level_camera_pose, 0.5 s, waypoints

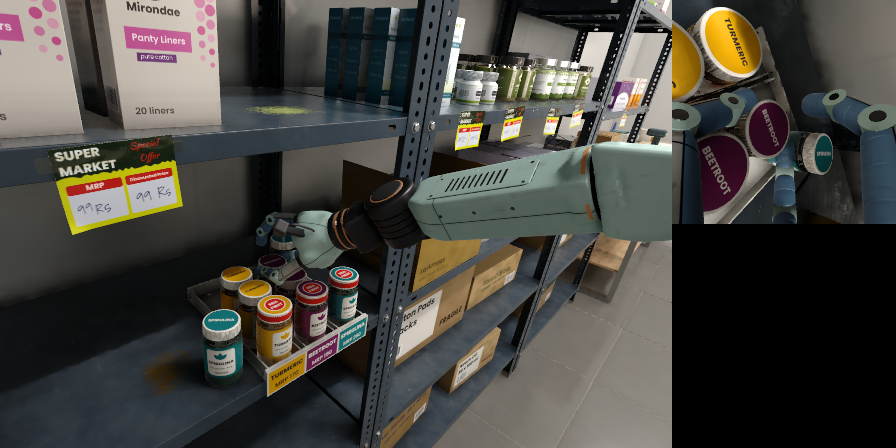R -91 320 579, -76 52 39, 17 -43 89, 46, tips 0 -33 147, 22 12 144, -30 18 147. Base. Camera 1295, 3 40 91, 100 -8 0
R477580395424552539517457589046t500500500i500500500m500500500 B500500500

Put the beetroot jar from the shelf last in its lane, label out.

R477580395424552539516457589049t500498500i502502500m498501500
